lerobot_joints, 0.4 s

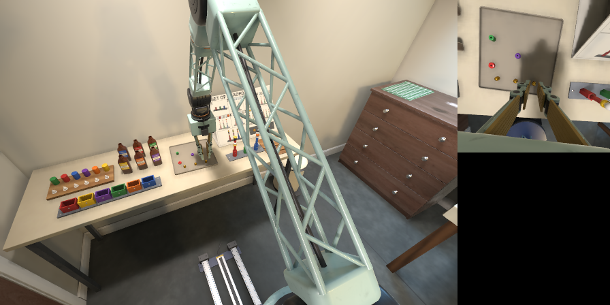R joints 1 50 97 0 33 2, 853 -13 65, 0 0 -100, -5 -100 0, 22. Torso joints 146. Camera 57 178 803, 69 -28 -67, -38 -92 0
{"j1.pos": 0.8, "j2.pos": 50.4, "j3.pos": 96.7, "j4.pos": -0.4, "j5.pos": 32.7, "j6.pos": 2.3, "grip.pos": 12, "t1.pos": 146.3}

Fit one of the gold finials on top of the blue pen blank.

{"j1.pos": 0.9, "j2.pos": 52.2, "j3.pos": 96.7, "j4.pos": -0.2, "j5.pos": 31.0, "j6.pos": 2.1, "grip.pos": 12, "t1.pos": 146.3}
